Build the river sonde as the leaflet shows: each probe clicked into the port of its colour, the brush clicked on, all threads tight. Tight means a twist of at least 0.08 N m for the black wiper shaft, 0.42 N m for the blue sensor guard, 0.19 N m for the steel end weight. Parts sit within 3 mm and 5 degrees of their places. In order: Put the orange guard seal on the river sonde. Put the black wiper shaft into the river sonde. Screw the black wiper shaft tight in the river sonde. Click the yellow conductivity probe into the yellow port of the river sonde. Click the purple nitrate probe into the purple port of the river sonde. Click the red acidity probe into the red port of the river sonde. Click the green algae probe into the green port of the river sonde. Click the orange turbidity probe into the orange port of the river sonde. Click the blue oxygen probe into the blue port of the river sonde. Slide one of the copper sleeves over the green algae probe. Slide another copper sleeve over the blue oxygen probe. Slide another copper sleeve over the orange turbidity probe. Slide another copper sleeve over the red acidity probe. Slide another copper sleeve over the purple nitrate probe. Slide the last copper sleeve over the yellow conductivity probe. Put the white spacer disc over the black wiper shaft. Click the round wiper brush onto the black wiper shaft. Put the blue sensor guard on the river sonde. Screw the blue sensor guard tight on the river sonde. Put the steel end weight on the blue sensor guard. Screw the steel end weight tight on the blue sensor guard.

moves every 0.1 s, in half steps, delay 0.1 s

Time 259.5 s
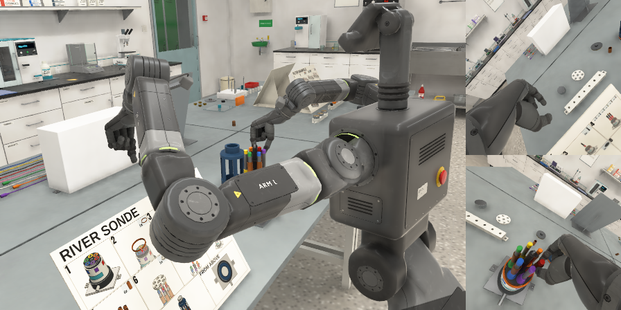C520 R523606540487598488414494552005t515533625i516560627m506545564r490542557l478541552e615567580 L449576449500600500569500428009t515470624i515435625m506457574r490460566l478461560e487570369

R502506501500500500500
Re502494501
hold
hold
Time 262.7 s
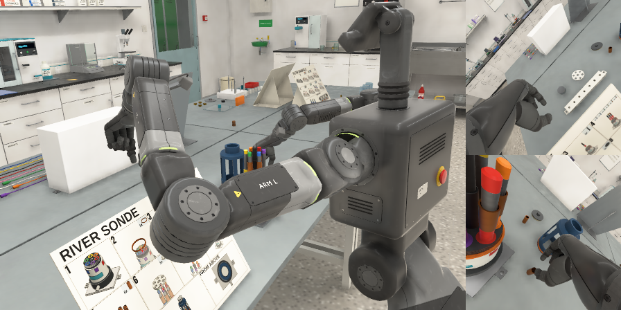C520 R528636570499600499407500537010t515529625i515565625m507543574r490540566l479539559e627579582 L449576449500600500569500428009t515470624i515435625m506457574r490460566l478461560e487570369

R503544508e498514499
R502522501
R502506501
R502500501
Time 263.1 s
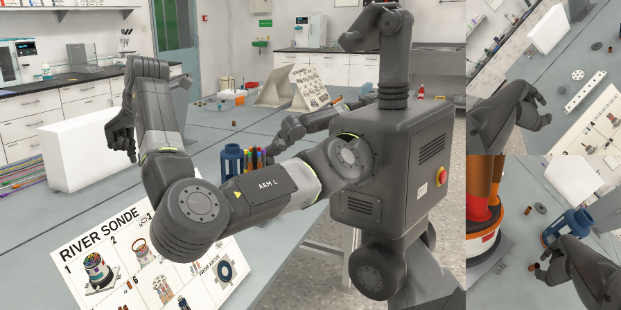C520 R528644572500600500407500536010t515529625i515565625m507543574r490540566l479539559e627583581 L449576449500600500569500428009t515470624i515435625m506457574r490460566l478461560e487570369

hold
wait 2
R502510501t500496500i500504500
R502522501
R502526501
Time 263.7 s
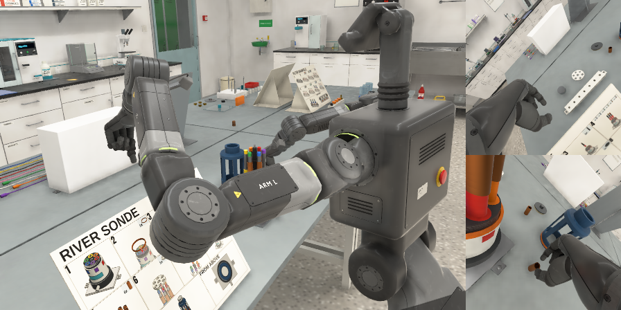C520 R528645572500600500407500536011t515529625i515565625m507543574r490540566l479539559e627583581 L449576449500600500569500428009t515470624i515435625m506457574r490460566l478461560e487570369

R502520501
R502512501
hold
R502500501
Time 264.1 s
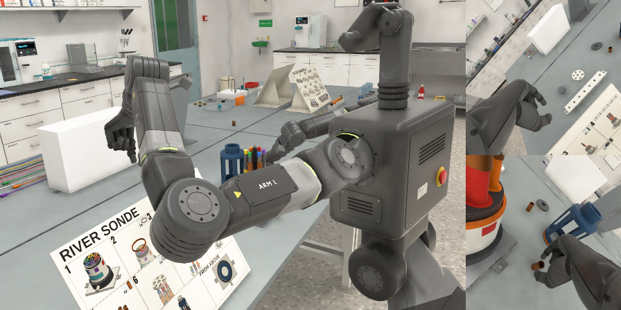C520 R528649572500600500407500536016t515525625i515568625m507543574r490540566l479539559e627585581 L449576449500600500569500428009t515470624i515435625m506457574r490460566l478461560e487570369

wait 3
Rt500507500i500495500
hold
Rt500507500i500495500
Rt500505500i500495500
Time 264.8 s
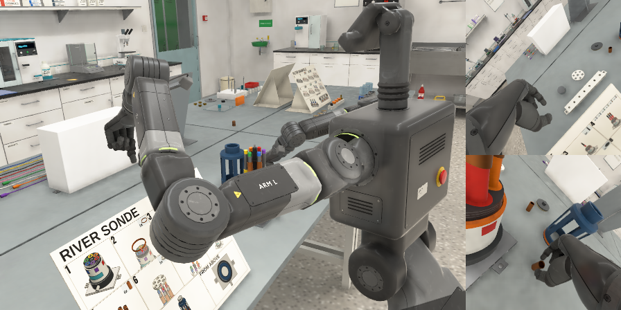C520 R528650572500600500407500536008t515531625i515564626m507543574r490540566l479539559e627586581 L449576449500600500569500428009t515470624i515435625m506457574r490460566l478461560e487570369

Rt500505500i500495500
Rt500500499
R502492501t500505498i500495498r500500499
R502478501t500508497i501493497m500500497r500500497l500500497
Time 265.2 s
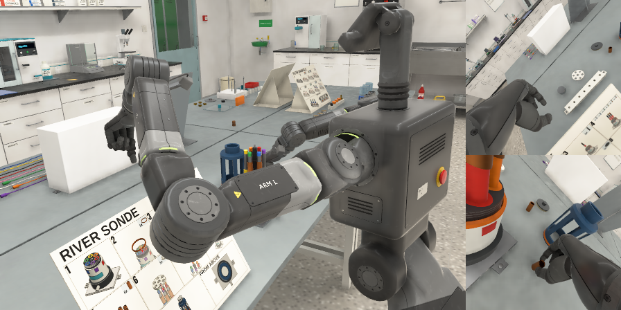C520 R528650572500600500407500536005t515533625i515562626m507543574r490540566l479539559e627586581 L449576449500600500569500428009t515470624i515435625m506457574r490460566l478461560e487570369

R502466501t501509498
R503462499t501509498m500500497r500500497
R503468499m500500497r500500497l501501498
R502482501i501493498m500500497l501501498
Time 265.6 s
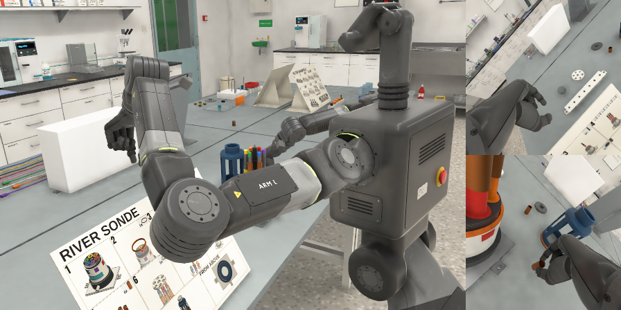C520 R528644572500600500407500536004t515534624i515561625m507544571r490540563l479539557e627583581 L449576449500600500569500428009t515470624i515435625m506457574r490460566l478461560e487570369

Rt501507498m500500497r500500497l501501498
Rm500500497r500500497l500500498
hold
Rm500500497r500501498l500501498
hold
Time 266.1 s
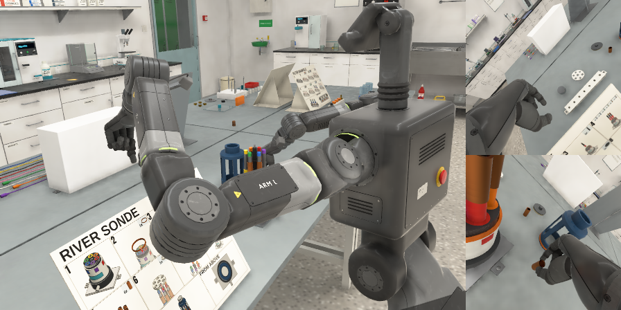C520 R528642572500600500407500536004t515534624i515561625m507544566r490540559l479540553e627582582 L449576449500600500569500428009t515470624i515435625m506457574r490460566l478461560e487570369

R502490496500504500500
R502474490500512500500m500501499r499501499
R502456481502522501500e487480501
R500440474502530501500e478472501
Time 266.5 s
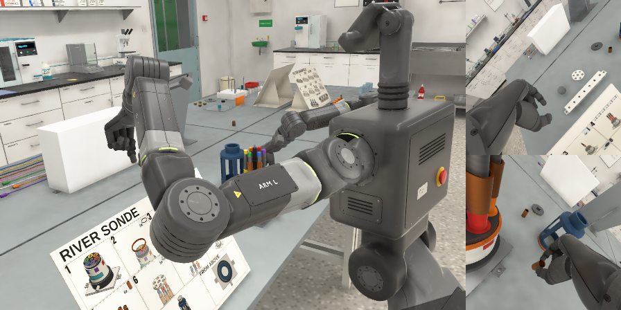C520 R528639570500600500409500541004t515534624i515561625m507544564r490542558l479541552e627582582 L449576449500600500569500428009t515470624i515435625m506457574r490460566l478461560e487570369

R500430470500536500500e470468500
R501426468500538500500e461468499
R499428467500538500500e456466496
R499428467500538500500e451460492
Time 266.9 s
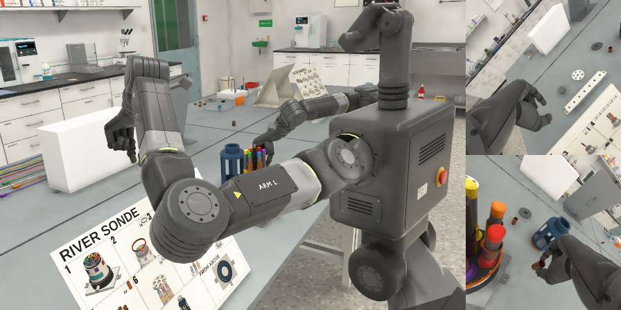C520 R528625564500600501422499563004t515534624i515561625m507545564r490542557l479541552e621576582 L449576448500600500569500428009t515470624i515435625m506457574r490460566l478461560e487570369

R500426470500538500500
R501426468500538500500
R501428468500536500500
R501426468500536500500e444452478
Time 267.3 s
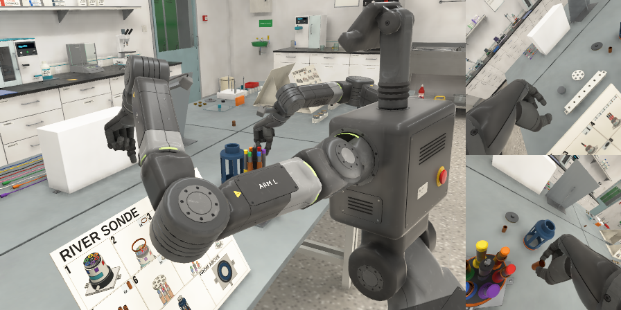C520 R527610557499600501442499582004t515534624i515561625m507545564r490542557l479541552e611568580 L449576449500600500569500428009t515470624i515435625m506457574r490460566l478461560e487570369

R501428468501536498500e449426472
R500430465501536498500e453410463
R499432461500538500500e458404456
R501444452498538499500e455410446
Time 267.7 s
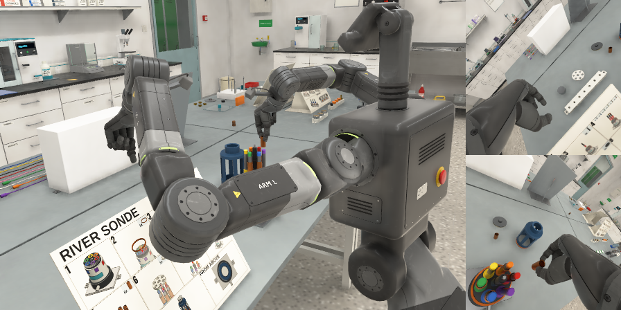C520 R527595549499600501469499595004t515534624i515561625m507545564r490542557l479541552e599549572 L449576449500600500569499428009t515470624i515435625m506457574r490460566l478461560e487570369

R497448445500538500500e457408438
R498458438500536500500e455418431
R499474441500532500500e461432433
R501498452500526500500e468452443
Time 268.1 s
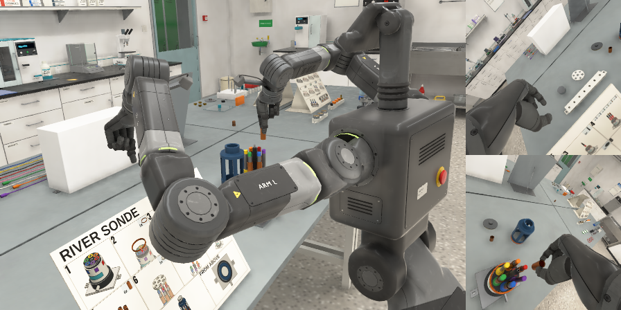C520 R526586538499600502491498600004t515534624i515561625m507545564r490542557l479541552e592536562 L449576448500600500569500428009t515470624i515435625m506457574r490460566l478461560e487570369

R500516470500518500500e477466458
R501528487e487478470
R503526499498502499500e495486485
R504516502
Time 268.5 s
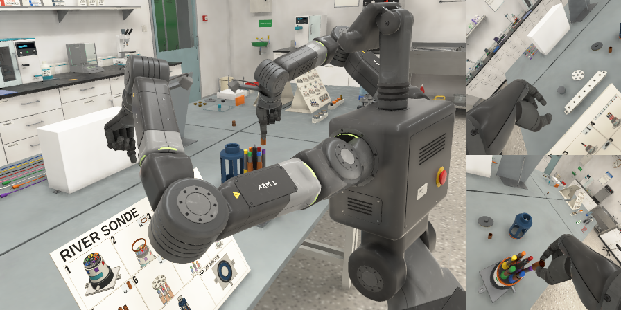C520 R526590533500600502502498600004t515534624i515561625m507545564r490542557l479541552e588527553 L449576448500600500569500428009t515470624i515435625m506457574r490460566l478461560e487570369

hold
hold
hold
hold
R502506501
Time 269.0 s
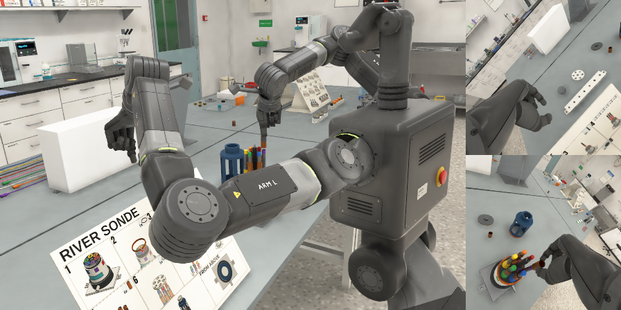C520 R526591533500600501502499600004t515534624i515561625m507545564r490542557l479541552e587527552 L449576449500600500569500428009t515470624i515435625m506457574r490460566l478461560e487570369

R502514501502500501500
R502516501
R502514501
hold
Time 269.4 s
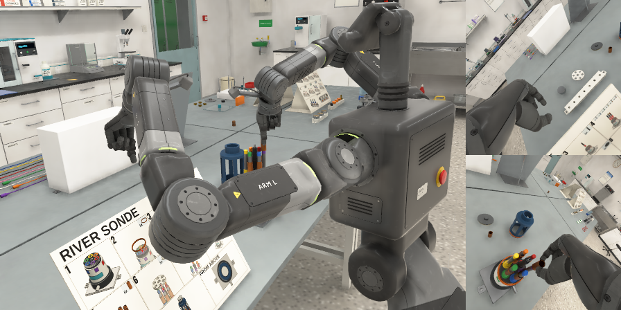C520 R526594533500600502502498600004t515534624i515561625m507545564r490542557l479541552e587528552 L449576449500600500569500428009t515470624i515435625m506457574r490460566l478461560e487570369

hold
hold
R504516500501500509500
R506534501500500520500
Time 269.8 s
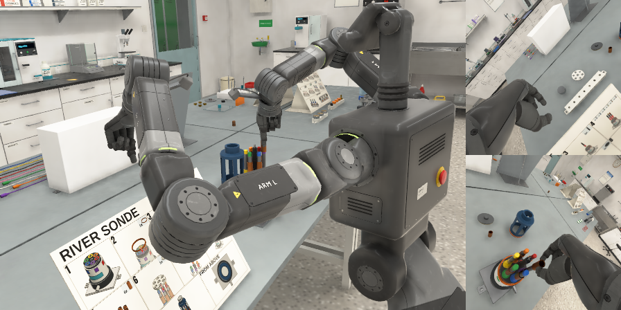C520 R526595533499600502502498600004t515534624i515561625m507545564r490542557l479541552e586528553 L449576449500600500569500428009t515470624i515435625m506457574r490460566l478461560e487570369

R508546501501500524500
R506544501499500523500
R504538500500500515500
R502530501499500506500
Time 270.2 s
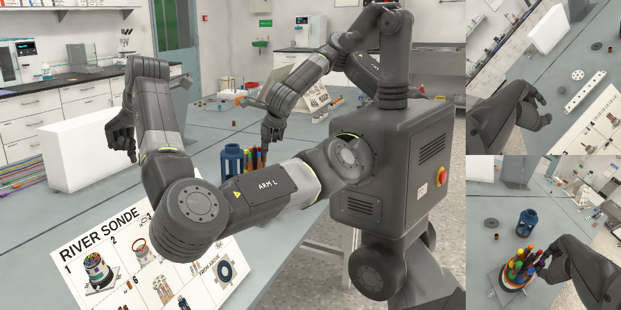C520 R526604533484599502502498600004t515534624i515561625m507545564r490542557l479541552e588532556 L449576449500600500569500428009t515470624i515435625m506457574r490460566l478461560e487570369

R502516501
hold
hold
hold
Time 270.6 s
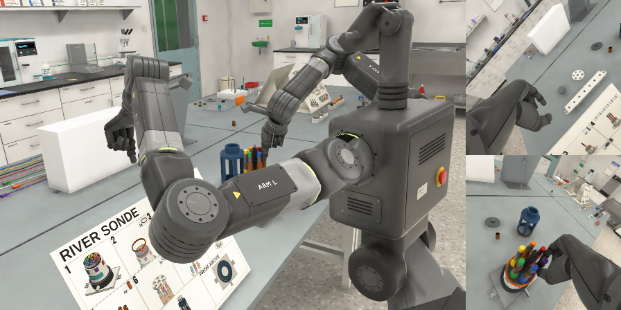C520 R526608533483598502502498600004t515534624i515561625m507545564r490542557l479541552e587534557 L449576448500600500569500428009t515470624i515435625m506457574r490460566l478461560e487570369

Rt500504499i500496499
Rt499500500i500499500
Rt500499500i500501500
Rt500498500i500502500
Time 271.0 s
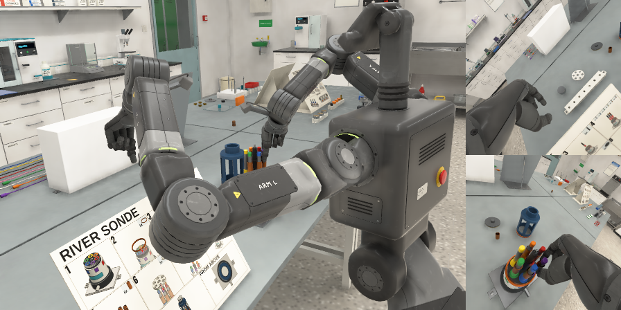C520 R526608533483598502502498600006t515533625i515562625m507545564r490542557l479541552e587534557 L449576449500600500569500428009t515470624i515435625m506457574r490460566l478461560e487570369

hold
hold
Rt501498500m500500502r500500502l500499502
Rm500501504r500499504l500500503
